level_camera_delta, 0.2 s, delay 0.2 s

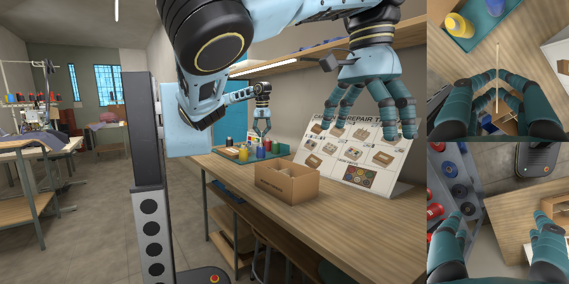R 270 58 359, 0 100 0, -20 0 98, 112, tips 19 -66 131, 19 66 131, -19 66 131, -19 -66 131. L 238 172 977, 0 100 2, 97 1 -26, 0, tips 19 6 130, 19 -7 131, -19 -8 131, -19 6 131. Base. Camera 354, -1 20 98, 100 5 0

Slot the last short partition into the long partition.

R500500500 L514502380499525500500t500486492i500524486m500524486r500476486 B500500500
